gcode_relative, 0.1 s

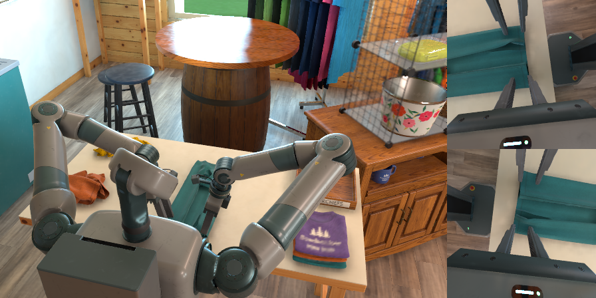R 419 -69 34, 0 25 -97, 100 -1 0, 34. L 421 73 33, 0 -24 -97, -100 1 0, 34. Base. Camera -588 -347 1045, 82 18 -55, 23 -97 2

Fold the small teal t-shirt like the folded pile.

T1 G91 G1 X0.6 Y0.4 Z-2.9 A-0.2 B0.2 C-0.3 S34.4
T2 G91 G1 X0.4 Y-0.1 Z-2.3 A0.0 B0.1 C0.2 S34.2
